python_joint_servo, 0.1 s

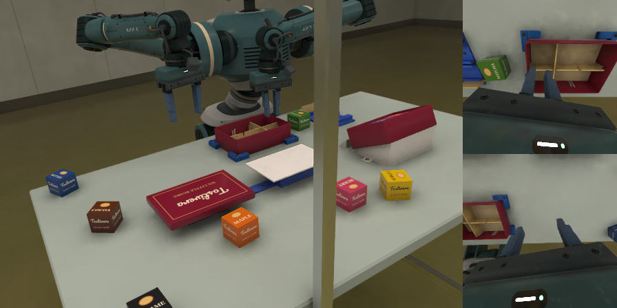R joints 8 109 5 117 112 -93 16, 330 -401 157, 0 0 -100, 20 -98 0, 66. L joints 108 -6 -96 97 107 -80 89, 303 -123 83, 0 -1 -100, -21 -98 1, 18. Torso joints 315. Base. Camera 1210 -765 469, -80 44 -42, 51 86 -8
right.servo_j([0.137, 1.896, 0.086, 2.047, 1.962, -1.619, 0.276])
right.gripper.move(0.066)
left.servo_j([1.891, -0.113, -1.669, 1.690, 1.875, -1.396, 1.551])
left.gripper.move(0.018)
torso.move(0.315)
base.move(0.000, 0.000, 0.000)

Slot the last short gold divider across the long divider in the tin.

right.servo_j([0.136, 1.898, 0.088, 2.045, 1.964, -1.621, 0.275])
left.servo_j([1.906, -0.047, -1.668, 1.789, 1.879, -1.394, 1.424])
torso.move(0.314)
